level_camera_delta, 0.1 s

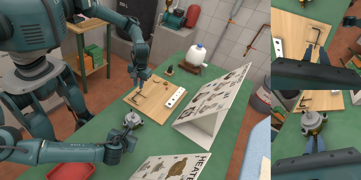R 43 634 398, 27 60 75, 94 0 -34, 11. L 83 559 637, 8 100 5, -83 3 56, 24. Base. Camera 652, 8 68 73, 99 -12 0

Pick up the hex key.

R500500500500500500489 L500531504517504492500 B500500500
